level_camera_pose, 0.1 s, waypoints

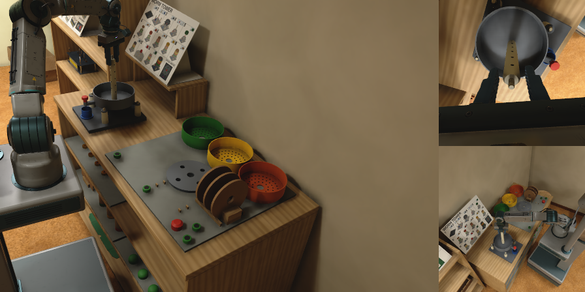R -379 677 1540, 0 100 0, -46 0 -89, 38. Camera 942, 6 57 82, 99 -11 0
R405669635500600500454500411038

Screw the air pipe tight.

R405669635500600500503500400038
